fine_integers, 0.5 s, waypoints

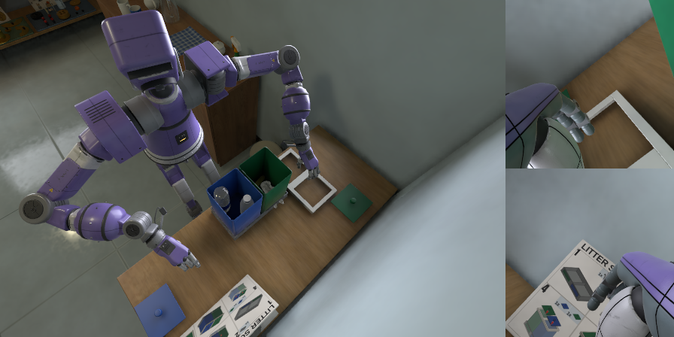R 439 -241 241, 41 11 -91, 87 23 42, 27, tips 15 18 124, 15 76 125, 6 43 74, -10 40 66. L 422 381 114, 3 0 -100, -100 8 -3, 58, tips 15 -10 125, 21 -83 126, 4 -83 125, -12 -84 121. Base. Camera 663 -183 1145, -35 33 -88, 66 75 2
43909,-24122,24125,17257,22436,4987,2694,1517,1782,12390,1487,7604,12516,621,4348,7414,-984,4013,6586,42173,38103,11350,-21192,22946,-286,5775,1490,-1029,12460,2093,-8301,12557,394,-8307,12537,-1233,-8403,12146,0,0,0

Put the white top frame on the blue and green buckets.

43936,-24127,24106,17255,22435,4991,2740,1530,1775,12392,1487,7577,12513,619,4339,7356,-986,4049,6629,41354,38827,7565,-21500,22870,47,5781,1503,-1000,12461,2095,-8264,12556,390,-8330,12531,-1235,-8388,12144,2,-1,0
